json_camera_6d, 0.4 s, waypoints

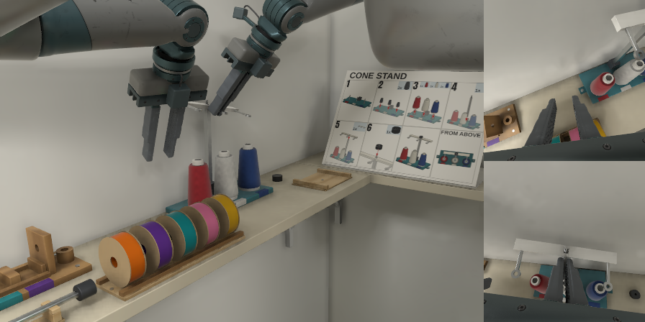R -56 -118 1061, -55 71 44, 62 -1 79, 5. L -156 -19 888, -23 78 58, 81 -17 56, 32. Base. Camera 365, -4 -97 -25
{"right": {"position": [-0.056, -0.118, 1.061], "rotation": [-0.563, -0.704, 0.433, 0.616, -0.008, 0.788], "gripper": 0.005}, "left": {"position": [-0.156, -0.019, 0.888], "rotation": [-0.534, -0.597, 0.599, 0.813, -0.169, 0.557], "gripper": 0.032}, "base": [0.000, 0.000, 0.000]}

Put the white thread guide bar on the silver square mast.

{"right": {"position": [-0.061, -0.120, 1.061], "rotation": [-0.671, -0.584, 0.456, 0.640, -0.145, 0.755], "gripper": 0.000}, "left": {"position": [-0.156, -0.019, 0.888], "rotation": [-0.534, -0.597, 0.599, 0.813, -0.169, 0.557], "gripper": 0.032}, "base": [0.000, 0.000, 0.000]}
